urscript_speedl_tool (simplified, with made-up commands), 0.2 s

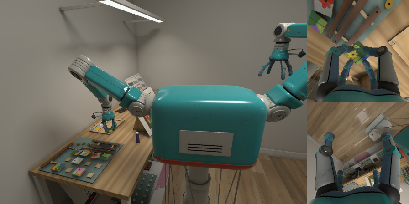R 636 189 853, 0 100 0, -99 0 16, 126, tips 0 -73 123, 72 0 123, 0 72 123, -72 0 123. L -310 529 946, 0 100 -1, -93 0 36, 37, tips 0 25 122, 26 0 123, 0 -25 123, -26 0 123. Base. Camera 654, -1 35 94, 100 4 0

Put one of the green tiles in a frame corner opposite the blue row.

right: speedl(in_tool([-0.005, -0.001, 0.002, 0.00, 0.00, 0.00]), a=5)
right: rq_move(0)
right: set_thumb([0.000, 0.000, 0.000])
right: set_index([0.000, 0.000, 0.000])
right: set_middle([0.000, 0.000, 0.000])
right: set_ring([0.000, 0.000, 0.000])
left: speedl(in_tool([-0.008, 0.001, 0.002, 0.00, 0.00, 0.00]), a=5)
left: rq_move(210)
left: set_thumb([0.000, 0.000, 0.000])
left: set_index([0.000, 0.000, 0.000])
left: set_middle([0.000, 0.000, 0.000])
left: set_ring([0.000, 0.000, 0.000])
set_base([0.192, 0.012, -0.44])
